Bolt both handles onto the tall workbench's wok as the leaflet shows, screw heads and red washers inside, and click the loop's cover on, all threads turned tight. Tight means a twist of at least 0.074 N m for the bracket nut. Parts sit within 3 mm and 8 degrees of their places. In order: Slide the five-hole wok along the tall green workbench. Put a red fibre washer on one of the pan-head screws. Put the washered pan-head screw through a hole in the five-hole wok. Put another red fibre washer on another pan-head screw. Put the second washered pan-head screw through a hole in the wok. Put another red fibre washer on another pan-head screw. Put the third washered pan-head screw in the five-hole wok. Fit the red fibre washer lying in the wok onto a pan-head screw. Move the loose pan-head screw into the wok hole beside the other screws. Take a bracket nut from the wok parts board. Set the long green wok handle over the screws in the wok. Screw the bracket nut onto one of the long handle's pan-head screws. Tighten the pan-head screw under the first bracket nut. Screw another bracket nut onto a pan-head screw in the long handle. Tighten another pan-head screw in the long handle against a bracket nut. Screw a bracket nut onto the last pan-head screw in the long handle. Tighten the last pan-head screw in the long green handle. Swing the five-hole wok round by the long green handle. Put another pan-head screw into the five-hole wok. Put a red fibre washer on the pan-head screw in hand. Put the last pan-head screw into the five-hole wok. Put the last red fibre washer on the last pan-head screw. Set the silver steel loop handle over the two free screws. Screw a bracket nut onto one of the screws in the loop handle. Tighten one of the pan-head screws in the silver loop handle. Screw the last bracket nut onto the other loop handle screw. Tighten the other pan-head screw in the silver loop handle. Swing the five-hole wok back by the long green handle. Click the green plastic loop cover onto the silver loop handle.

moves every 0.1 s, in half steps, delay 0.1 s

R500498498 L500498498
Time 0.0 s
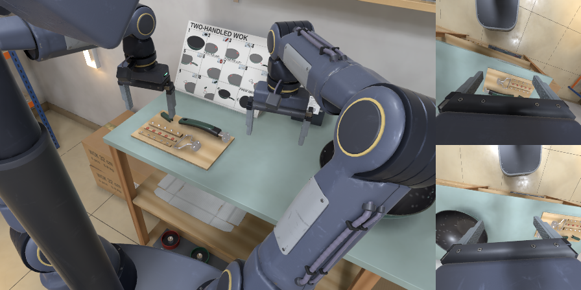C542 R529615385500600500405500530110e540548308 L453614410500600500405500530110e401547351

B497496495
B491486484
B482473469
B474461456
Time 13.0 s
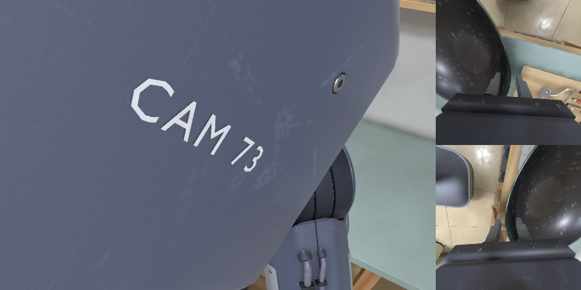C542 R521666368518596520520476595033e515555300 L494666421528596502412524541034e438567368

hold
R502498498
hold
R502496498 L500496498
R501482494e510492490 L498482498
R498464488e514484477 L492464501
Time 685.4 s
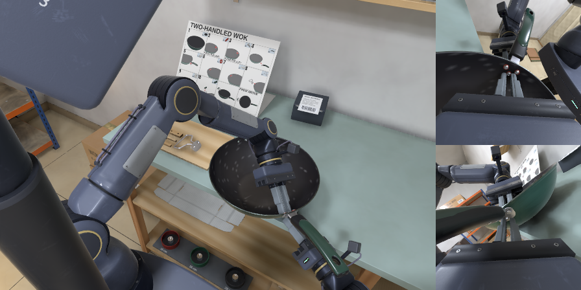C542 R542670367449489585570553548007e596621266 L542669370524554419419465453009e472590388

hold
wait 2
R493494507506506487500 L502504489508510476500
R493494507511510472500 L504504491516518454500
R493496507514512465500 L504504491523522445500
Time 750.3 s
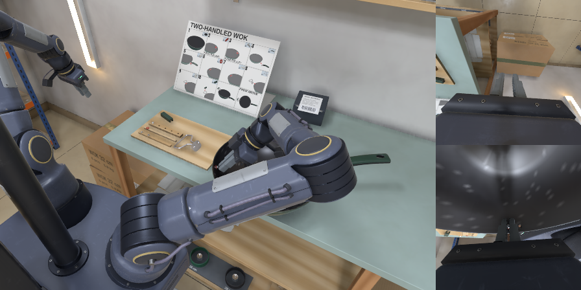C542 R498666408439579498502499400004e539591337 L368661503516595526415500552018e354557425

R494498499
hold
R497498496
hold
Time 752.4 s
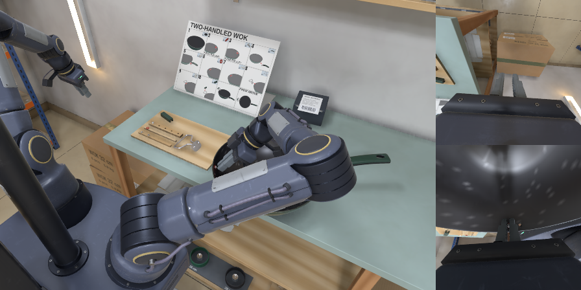C542 R498665408439579498502499400004e539590337 L368661503516595526415500552018e354557425

R526440499
R525430502502500500500e490478488
R508438513505498495500
R489456528510494488500
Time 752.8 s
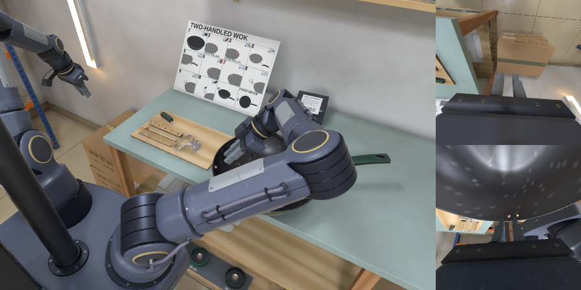C542 R503654409439579498502499400016e537586334 L368661503517595526415500553018e354557425

R457482554516488479500
R434502573521484470500
R421514581524482465500
R420516584524480465500
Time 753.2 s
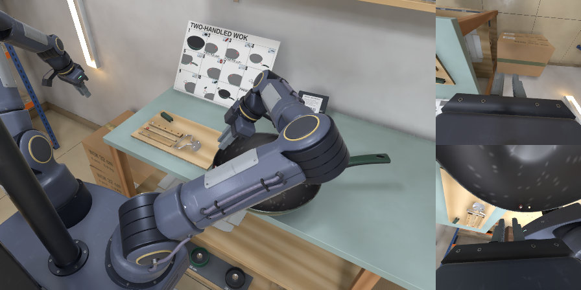C542 R496650419450587503510509401016e533581341 L368661503516595526415500553018e354557426

R420516584522480466500
R420516584522480464500e455490600
R418516586522480462500
R418516586520478462500
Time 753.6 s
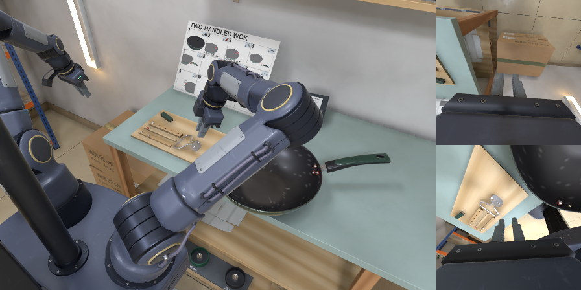C542 R480653436472595511527519406016e526578359 L368661503516595526415500553018e354557426

R418514586517478460500
R421514583515480461500
R418512586515478461500
R420512586513478459500e391520597
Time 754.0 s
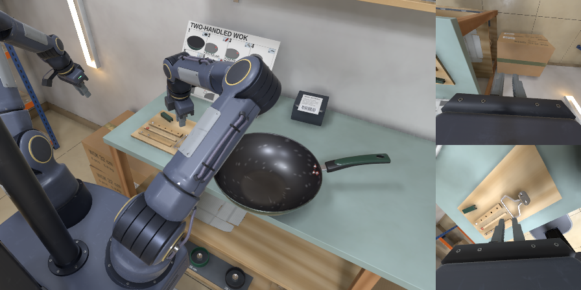C542 R463656454496598520547520414016e510576381 L368661503516595526415500553018e354557425

R422512585511480459500
R421514583511480459500
R427516578509480460500
R433522571508482464500
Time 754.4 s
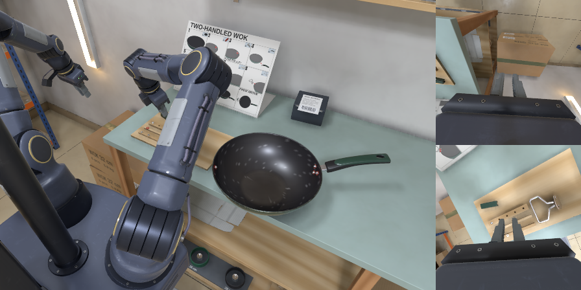C542 R446659471519594529564511424016e486581399 L368662503517595526415500553018e354557425

R454540549506488475500
R474556527503494485500
R494556509503498493500
R500544500e497530515
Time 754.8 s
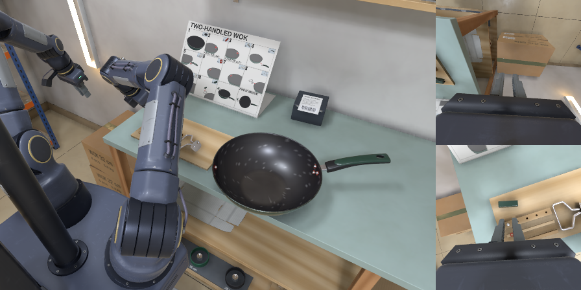C542 R435667482533588534571500430016e467590407 L368662503517595526415500553018e354557425

R502524498e501518508
R502510498
hold
hold
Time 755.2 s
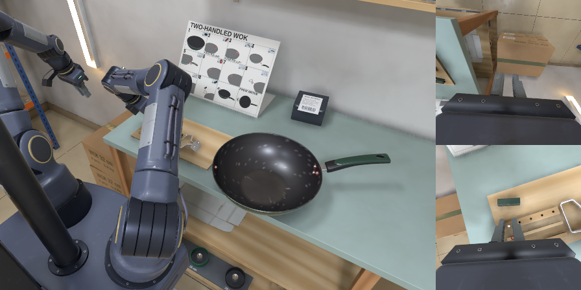C542 R435673483534587535572500430016e466594409 L368662503517595526415500553018e354557425

hold
hold
R501498496
hold
hold
R502498498
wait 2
R500506498
R498514498500498500500
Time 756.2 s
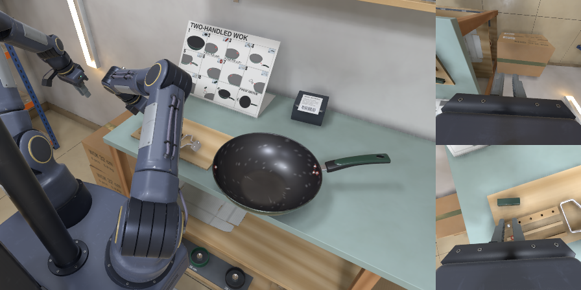C542 R435673483534587535572500430016e466593409 L368662503517595526415500553018e354557425

R495516497
R497512494
R501510496
R504508497
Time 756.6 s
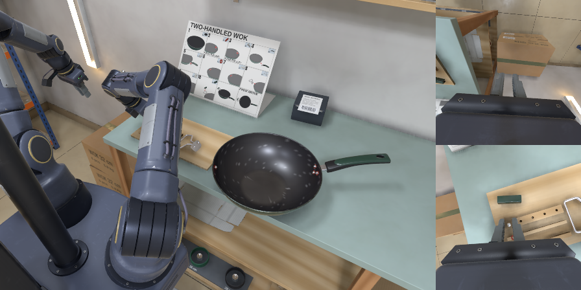C542 R435676482534587535572500431016e466595410 L368662503517595526415500553018e354557425

R504506499
R500504498
R500502498
hold
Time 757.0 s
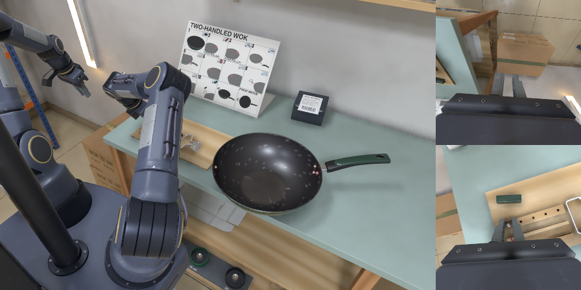C542 R435678483534587535572500431016e466596410 L368662503517595526415500553018e354557425

R502498498500500500496
hold
hold
R500500498500500500497
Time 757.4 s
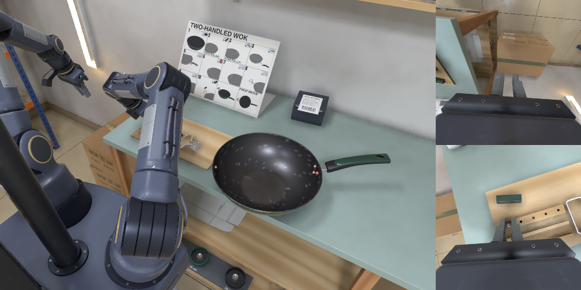C542 R435678483534587535572500431012e466596410 L368661503517595526415500553018e354557425

hold
R501498496500500500497
R501498496
hold
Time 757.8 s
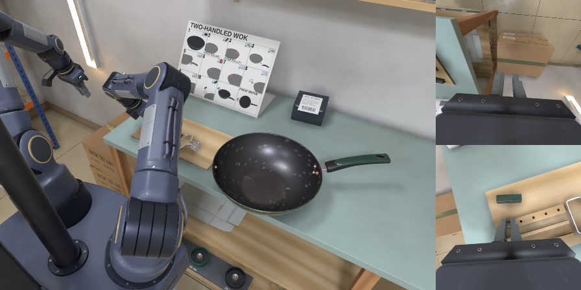C542 R435678482534587535572500431008e465596410 L368662503517595526415500553018e354557425

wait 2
R502490498
R502482498
R502466498
R501456496500500502500
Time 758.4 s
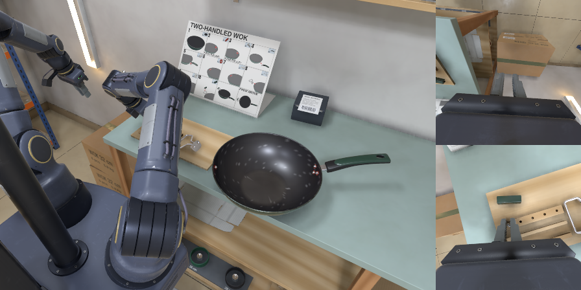C542 R435676483534587535572500431008e466595410 L368662503517595526415500553018e354557425

R504446491503504508500
R511444484507508517500 L505498495
R521452472510516531500e576460470 L530498484
R532462462512522545500 L558498471
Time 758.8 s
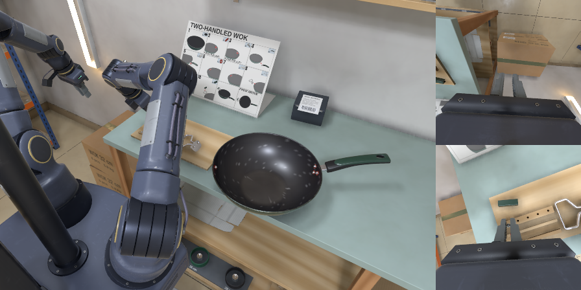C542 R436665481528589537569508428008e470588406 L369662502517595526415500553018e354557425

R537470457513524552500 L586498460
R537472455512526557500 L601498453500498502500
R535472455508526555500 L605498451
R535470455506526558500 L609500450
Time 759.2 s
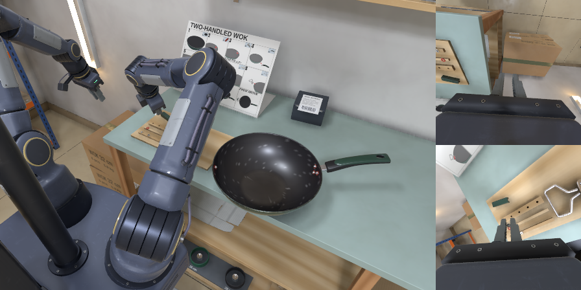C542 R443659472501591542547536420008e491580396 L387662495516595526415500552018e359554423

R535470455504526556500 L607500450
R537470455502526559500e598510423 L607500450
R537468455500524559500 L607498450
R536468453498522559500 L607500450
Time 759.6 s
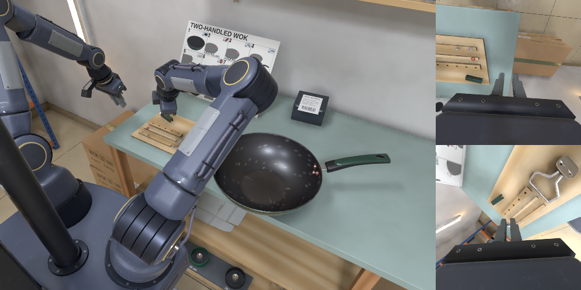C542 R451653464473585546514551415008e511578381 L409662485515595526415499552018e368552422

R536466453494520558500 L601506453
R537466455492520558500 L586514458
R535466457490518559500 L556534472
R535466455488516559500 L530552484
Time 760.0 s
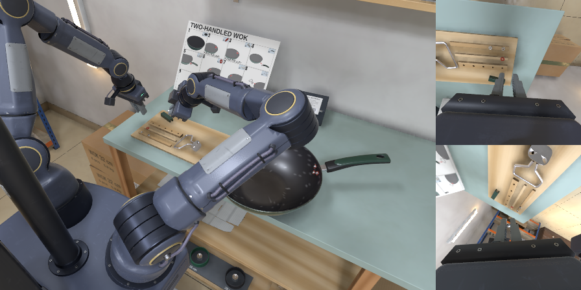C542 R458646454448570549480546413008e529586364 L428664477515595527415499552018e380552421

R535466455486514559500 L509554494
R537466455486512559500 L500542498
R538464452484510560500 L498522498
R535466455484508556500e529596438
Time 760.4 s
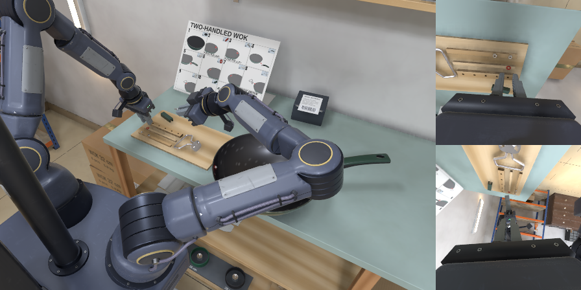C542 R466639445428549550456523413008e542603348 L431674476515595526415499552018e389555426

R528472464486506547500e518582454
R520480474490502532500e510558468
R508488486495500517500 L498500500
hold
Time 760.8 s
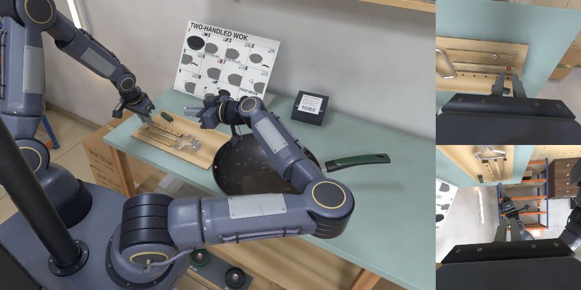C542 R472634439418531549449501414008e547619337 L431674476516595526415500552018e389555426

R498500498
hold
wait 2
R496500501 L498498498
R494500501
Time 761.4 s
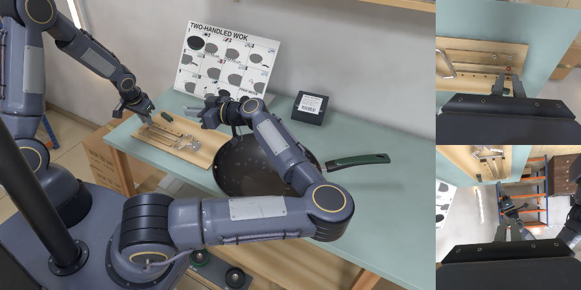C542 R472634439418530549449500414008e547620336 L431674476516595526415500552018e390556426

hold
hold
hold
L500508502
L503514504
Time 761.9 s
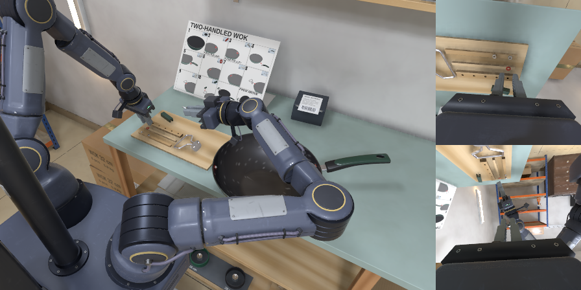C542 R472634439418530549449500414008e547620337 L430674476516595526415500552018e389555426

L500516502
L497512496
L497510494
L502506498
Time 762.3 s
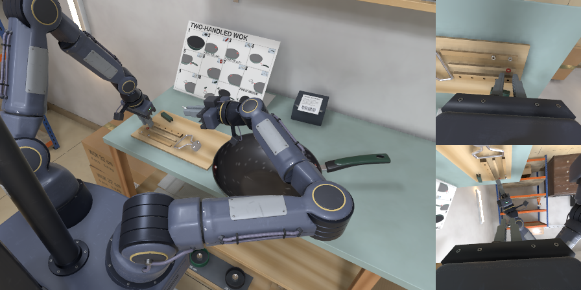C542 R472634439418530549449500414008e547620337 L431677476516595526415500552018e391557428

L500504502
L498504500
L498504498
L498504498
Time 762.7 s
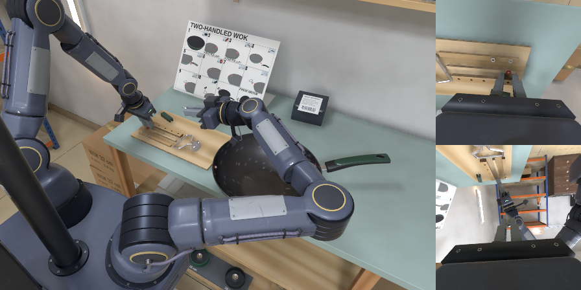C542 R472634439418530549449500414008e547620337 L431679476516595526415500552018e392558428

hold
L498502498
hold
hold
L498500498500500500497
